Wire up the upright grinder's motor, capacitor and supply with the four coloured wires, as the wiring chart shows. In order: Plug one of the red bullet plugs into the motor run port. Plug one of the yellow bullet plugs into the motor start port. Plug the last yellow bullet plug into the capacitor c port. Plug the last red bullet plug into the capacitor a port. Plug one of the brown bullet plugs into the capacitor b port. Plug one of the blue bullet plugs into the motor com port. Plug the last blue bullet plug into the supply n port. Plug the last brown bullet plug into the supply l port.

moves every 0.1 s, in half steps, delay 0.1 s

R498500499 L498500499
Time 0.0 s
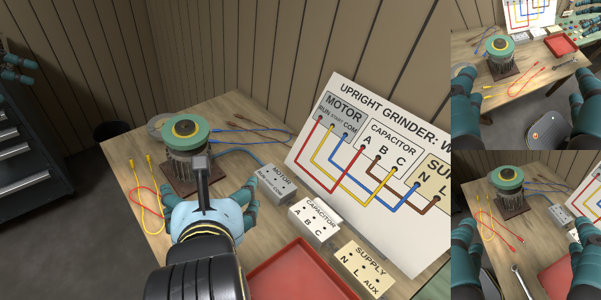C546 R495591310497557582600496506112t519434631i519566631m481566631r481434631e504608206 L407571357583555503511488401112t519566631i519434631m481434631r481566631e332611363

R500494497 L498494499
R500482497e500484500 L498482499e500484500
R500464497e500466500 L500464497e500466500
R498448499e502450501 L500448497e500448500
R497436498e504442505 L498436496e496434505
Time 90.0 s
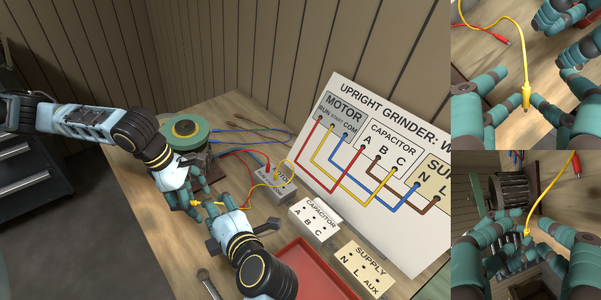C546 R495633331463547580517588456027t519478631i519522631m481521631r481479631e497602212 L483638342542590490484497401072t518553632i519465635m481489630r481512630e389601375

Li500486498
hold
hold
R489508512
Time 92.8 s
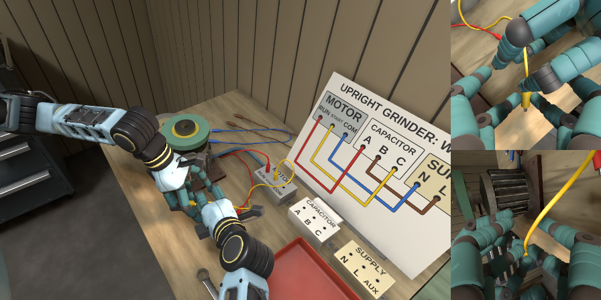C546 R489640342463547580517588456027t519478631i519522631m481508627r481491627e494609223 L483638342542590490484497401075t518545631i519454631m481487631r481513631e389601375

L483460503506512502500t500488500i500512500
R501498498 L482456502512526504500t500488500i500512500
R519496494501502496500 L484460501521542505500t500489500i500512500
R543492489501504488500 L490468500527554507500t500495500i500506500
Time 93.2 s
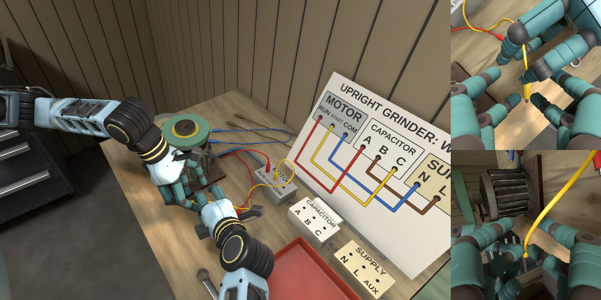C546 R489640342463547580517588456027t519478631i519522631m481508627r481491627e494608223 L480632342541591490476501403048t518531631i519466631m481486631r481514631e390598378

R573486481503508472500 L494476498529560508500t500496500i500505500
R595480477505514455500 L495480496529564508500i500504500m500488500r500512500
R605474474506516437500 L495482496527564510500
R604472476504518429500 L494484495525566510500
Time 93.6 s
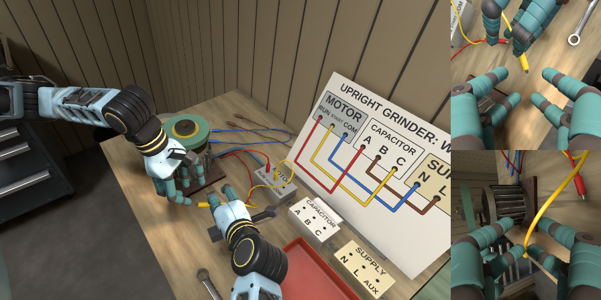C546 R502638339476550583530585457027t519478631i519522631m481508627r481491627e497605218 L479628342534594493444514419037t518526631i519473631m481482631r481519631e395593380

R601470476500518424500 L495486496525566510500
R597472481496520423500 L495490496522566511500
R598472484492520423500 L497492498522566511500e531468508
R595474487488520425500 L495494496521566512500
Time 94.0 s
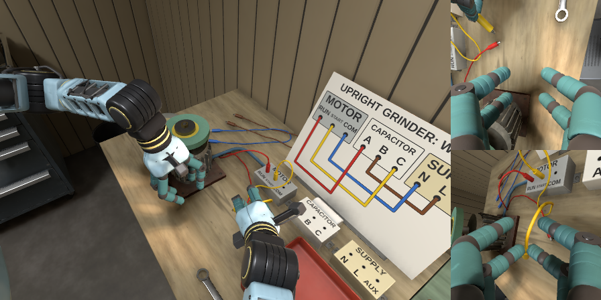C546 R520634335507554584558566452027t519478631i519522631m481508627r481491627e498603215 L478626342525597495416519449035t518525631i519474631m481475631r481525631e400588381

R599476490483520424500 L497496498519566511500
R600480491479520426500 L496498495516566512500
R608482497474522427500e497518545 L498502496516566512500
R615486501470522432500e505514555 L498504496515566513500
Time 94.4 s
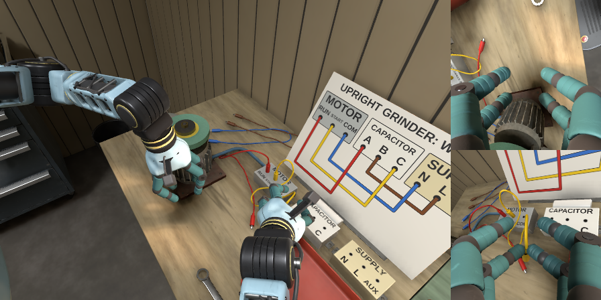C546 R538630334539552576574531441027t519478631i519522631m481508627r481491627e497605219 L478626341517598497402517487035t518525631i519474631m481475631r481525631e405584382

R610494508475520445500e510508561 L497510498512560511500
R598500514481514462500 L497514498510550510500
R576506515489508477500 L497520498505534506500
R555506513 L497522498504520505500
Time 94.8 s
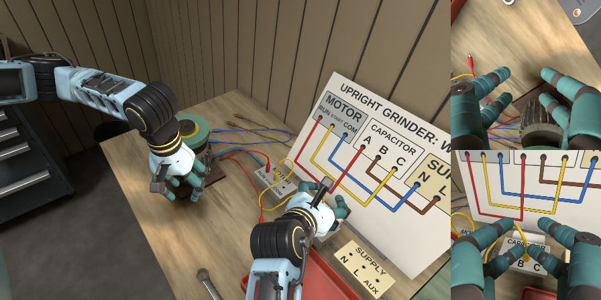C546 R557629335561546564573500431027t519478631i519522631m481508627r481491627e499606228 L478628341510599500403510521035t518525631i519474631m481475631r481525631e408582381

R530506507 L497516498
R512502504
hold
R497498500500502500500
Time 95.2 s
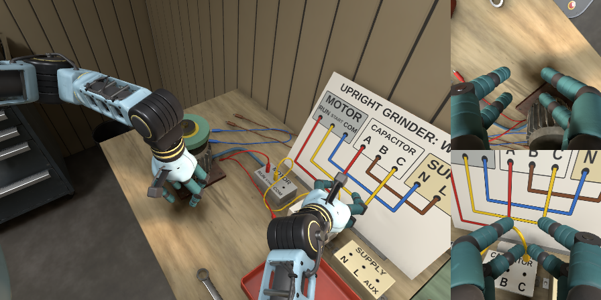C546 R562630336563545563572497431027t519478631i519522631m481508627r481491627e500605230 L478630341509600500404508527035t518525631i519474631m481475631r481525631e408582381

hold
hold
hold
R492510494503500500500
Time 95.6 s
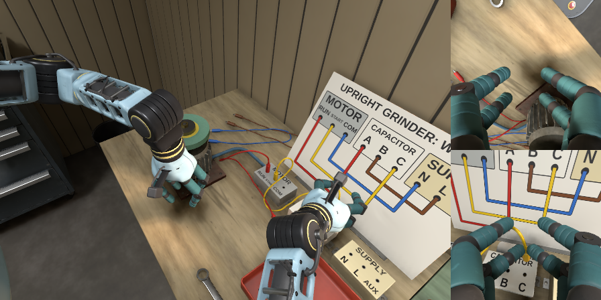C546 R562630336563546563571497430027t519478631i519522631m481508627r481491627e500606230 L477630341509600500404508527035t518525631i519474631m481475631r481525631e408582381

R488520489507500497500
R483528486508500496500
R483528486508500496500
R484530488
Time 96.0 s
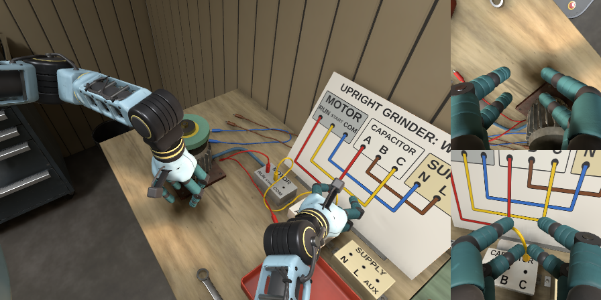C546 R561634335564543564571498430027t519478631i519522631m481508627r481491627e496608228 L477630341509600500404508527035t518525631i519474631m481475631r481525631e408582381

R489530492504500498500
R494530495
R497530498
R497526498e496504505
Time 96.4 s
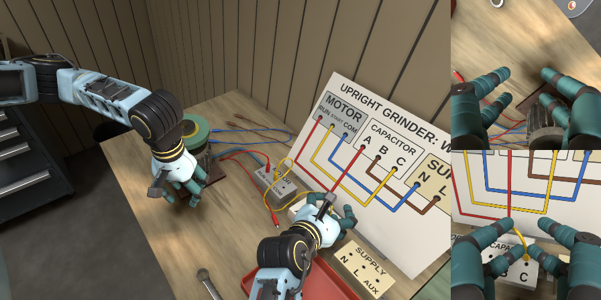C546 R559639334564541565571499430027t519478631i519522631m481508627r481491627e493610228 L477630341509600500404508527035t518525631i519474631m481475631r481525631e408582381

R496522499
hold
R497506500
hold
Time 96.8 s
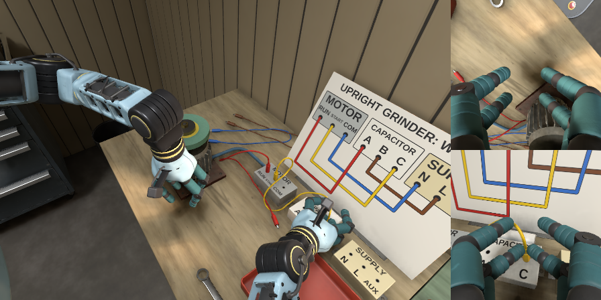C546 R559642334564540565571499430027t519478631i519522631m481508627r481491627e492611228 L477630341509600500404508527035t518525631i519474631m481475631r481525631e408582381

hold
R500506500
R500512500
R500516500
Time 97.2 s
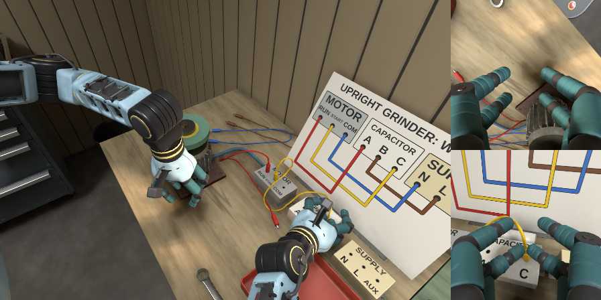C546 R559642334564540565571499430027t519478631i519522631m481508627r481491627e492611229 L477630341509600500404508527035t518525631i519474631m481475631r481525631e408583381

R500518500
R500520500
R501522498
R501522498
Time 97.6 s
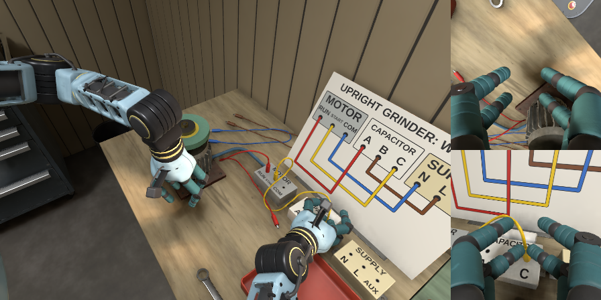C546 R559644334564540565571499430027t519478631i519522631m481508627r481491627e492611230 L477630341509600500404508527035t518525631i519474631m481475631r481525631e408582381

hold
hold
hold
hold
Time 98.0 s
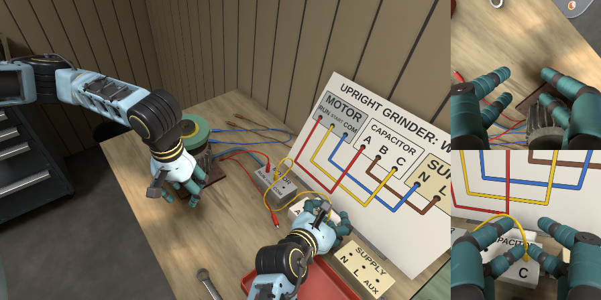C546 R559644334565540565571499430027t519478631i519522631m481509627r481492627e492611230 L477630341509600500404508527035t518525631i519474631m481475631r481525631e408583381

R500508500t500502499i500498499m500505503r500495503
R500502500t500505499i500493498m500501502r500499502
Rt500508498i500488497m500495500r500504500
R498500499m500493498
R487498488t500498501i500503502m500509502r500490503
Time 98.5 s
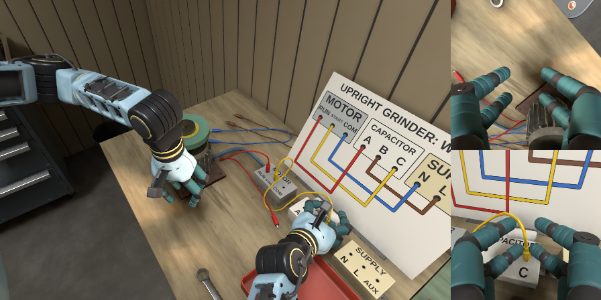C546 R559645334564541565571499430013t519484630i519514629m481511629r481490629e492611229 L478630341509600500404508527035t518525631i519474631m481475631r481525631e408583381

R473496473m500511503r500488503
R454494455m500511502r500487502
R440488440m500504501r500496501e474498430
R427480437499498502500m500500499e478488420
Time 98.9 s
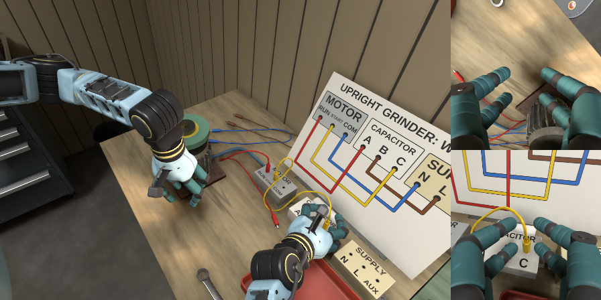C546 R555644329564541565571499430020t519481631i519518631m481521632r481479632e488612222 L478630341509600500404508527035t518525631i519474631m481475631r481525631e408583381

R423470440495494504500m500498499r500503499e490476421
R422456454490490510500e509464430
R420446467485486514500m500499500e529452442
R419436479481482516500
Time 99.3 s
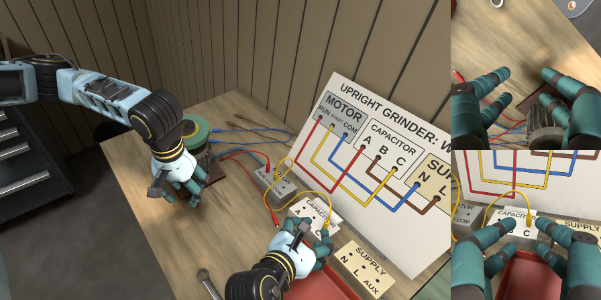C546 R542639319561545566574499432021t519481631i519519631m481520631r481481631e488607209 L477630341509600500404508527035t518525631i519474631m481475631r481525631e408582381

R418434483480480518500 L497500500
R427438485481482516500
R436446486485484514500
R451460489489488509500
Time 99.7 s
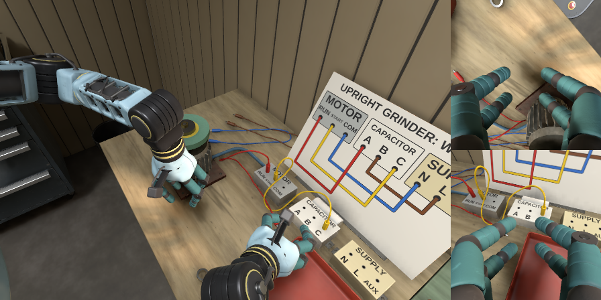C546 R529629316549557566580500440021t519481631i519519631m481519631r481481631e495599204 L477630341509600500404508527035t518525631i519474631m481475631r481525631e408582381

R463470493493492507500
R478482496
hold
hold
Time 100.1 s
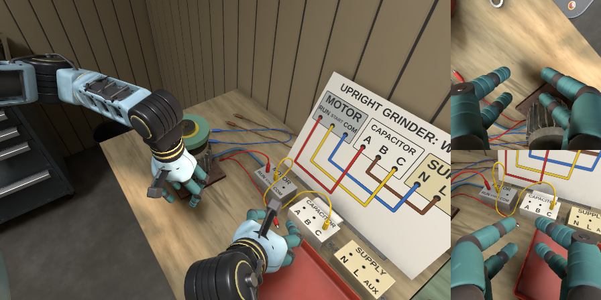C546 R524624315544561565583500444021t519481631i519519631m481519631r481481631e496597203 L477630341509600500404508527035t518525631i519474631m481475631r481525631e408582381

hold
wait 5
R496498499 B503502496
B511508484
B524516468
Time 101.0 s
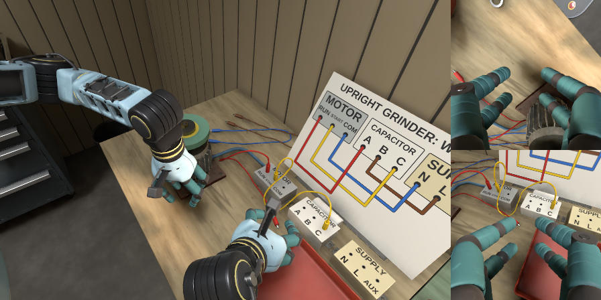C546 R524624315545561565582500443021t519481631i519519631m481519631r481481631e496597203 L478630341509600501404508528035t518525631i519474631m481475631r481525631e410582383

B536523452
L502504511498500499500 B545528439
L503502507 B551531431
B554533429
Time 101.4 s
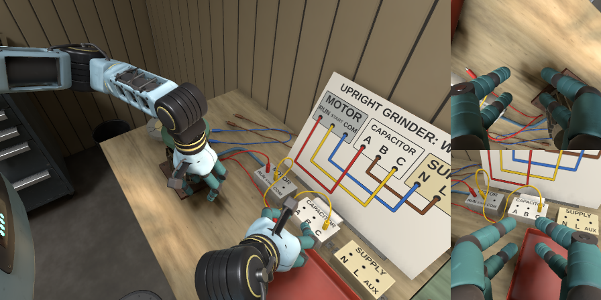C546 R534624315554562558573500432021t519481631i519519631m481519631r481481631e490597209 L493630347509600499409509541035t518525631i519474631m481475631r481525631e434583399

B552532431
B546528438
B536523450
B525516466
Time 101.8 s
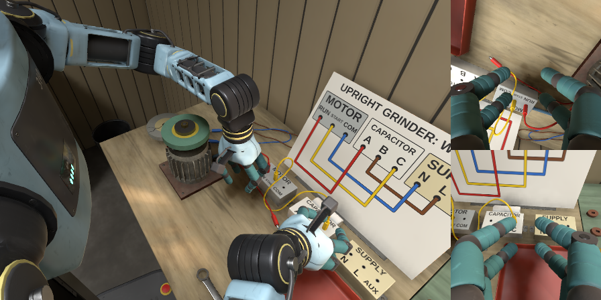C546 R549624312563562547559500419021t519481631i519519631m481519631r481481631e485597215 L514630351509600497419509558035t518525631i519474631m481475631r481525631e464582413

B512508483
hold
R496498495
hold
